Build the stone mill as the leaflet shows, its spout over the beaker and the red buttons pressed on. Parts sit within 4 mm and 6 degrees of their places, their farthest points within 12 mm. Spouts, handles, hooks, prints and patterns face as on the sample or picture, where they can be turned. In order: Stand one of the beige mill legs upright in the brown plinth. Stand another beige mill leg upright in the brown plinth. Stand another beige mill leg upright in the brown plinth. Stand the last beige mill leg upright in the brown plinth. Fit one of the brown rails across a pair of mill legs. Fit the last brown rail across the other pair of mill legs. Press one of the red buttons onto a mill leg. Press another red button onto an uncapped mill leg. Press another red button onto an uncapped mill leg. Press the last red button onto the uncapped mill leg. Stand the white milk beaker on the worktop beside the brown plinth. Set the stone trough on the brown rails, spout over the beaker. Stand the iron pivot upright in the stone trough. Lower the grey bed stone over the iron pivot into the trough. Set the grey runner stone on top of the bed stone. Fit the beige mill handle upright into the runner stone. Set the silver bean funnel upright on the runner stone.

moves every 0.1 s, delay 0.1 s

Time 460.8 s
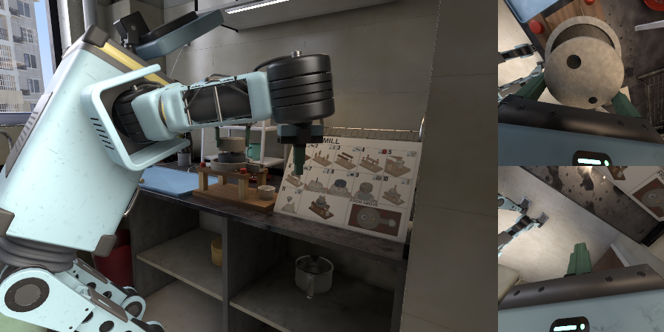C511 R534548441500600500599500513000e521497365 L486543540500600500596500528107e416496571

L500507499e500501500
L500505500e500501500
L500501499
L499501499
hold
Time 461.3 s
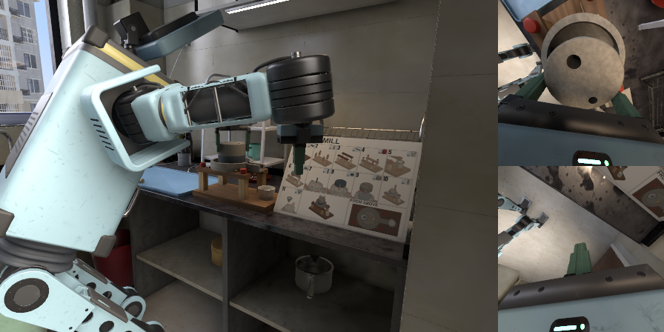C511 R534548441500600500599500513000e521497365 L486546539500600500596500528107e416497571

hold
L500499500
L500500500501500500510
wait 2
L500500498
L500499497
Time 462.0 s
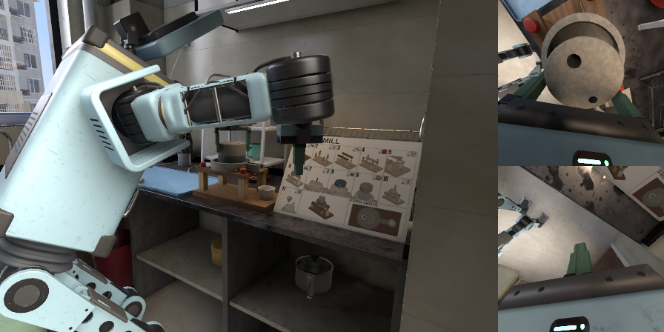C511 R534548441500600500599500513000e521497365 L486546539501600500596499528110e417497571

L501497495
L502493494
L501485495
L498479498
L489478504501498501500e493486502
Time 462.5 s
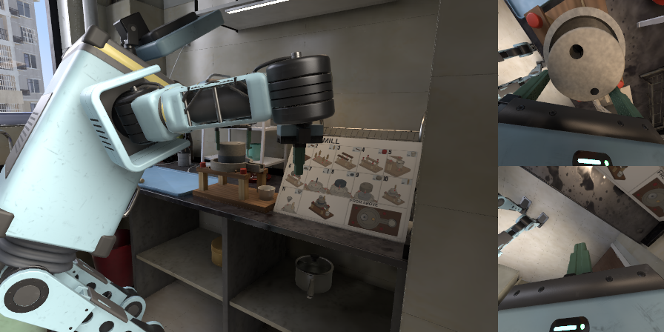C511 R534548441500600500599500513000e521497365 L487541537501600500596499528110e418494569

L479481510501497502460e485486507
L466488517502495503460e474490514
L456497522503494504460
L452500525504493504460
L451504525504493505461
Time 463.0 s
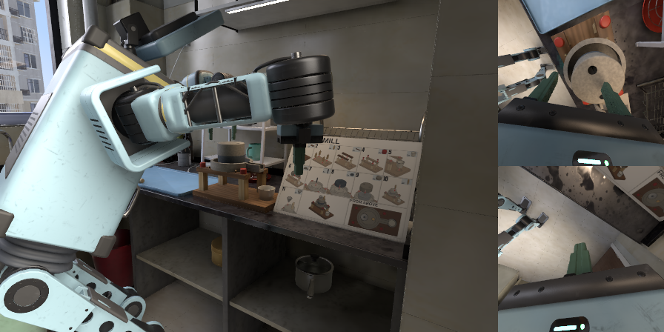C511 R534548441500600500599500513000e521497365 L470535545496600504593502536067e402490577

L451504525504493505500
L451505525504493505500e456500513
L451505525504493505500e455494509
L452505525504493504500e454495506
L452507525504494504500e453502505
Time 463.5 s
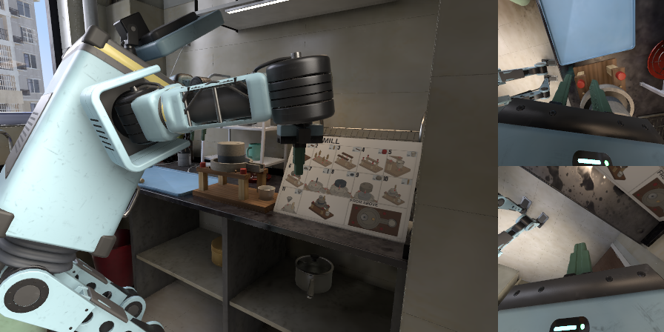C511 R534548441500600500599500513000e521497365 L443537558487599511587506549035e378490583

L452508524504494505500e456507503
L451508524505493505500
L452510524505493504500
L453512524505494504500
L454512524505494503500
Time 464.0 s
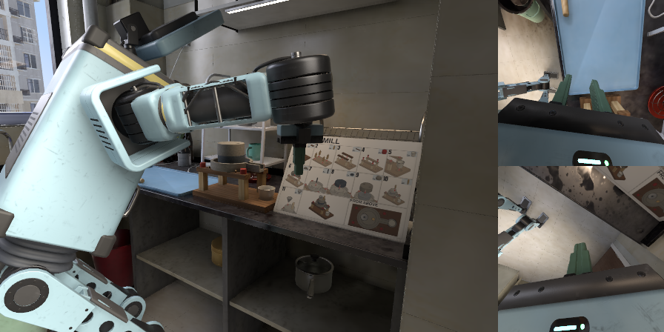C511 R534548441500600500599500513000e521497365 L416543572478596517580508560035e352497583

L454514524505493503500
L454516523506493504500
L455518522506494504500
L456522522505494503500
L459526522505494503500
